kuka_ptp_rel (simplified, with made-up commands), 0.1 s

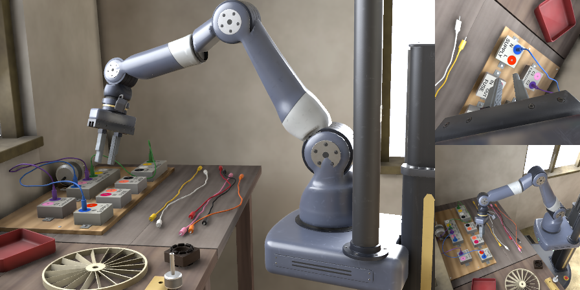R joints -8 41 64 20 70 26, 604 145 151, 7 33 -94, 41 85 33, 24. Torso joints 428. Base. Camera -314 1203 458, 48 -86 -20, -88 -48 -4

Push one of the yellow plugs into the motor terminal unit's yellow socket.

PTP_REL {A1 1.06, A2 -0.15, A3 0.97, A4 1.68, A5 1.51, A6 1.34}
